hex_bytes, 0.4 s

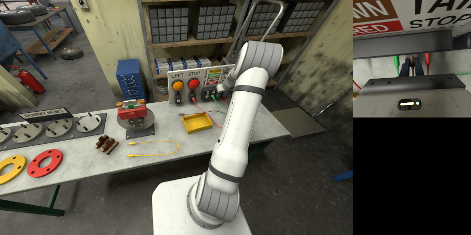R 302 586 713, -8 93 36, 98 1 20, 13. Base. Head -10 49. Camera 654, 0 75 66, 100 0 0

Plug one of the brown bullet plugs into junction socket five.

8597FC825800800800FFF800800800800800
